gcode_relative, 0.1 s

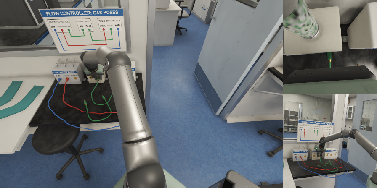R 708 -304 63, 24 -26 -93, -73 -68 0, 28. Base. Camera -16 88 676, 45 -54 -71, -77 -64 0

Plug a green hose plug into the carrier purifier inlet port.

G91 G1 X-1.3 Y1.4 Z4.5
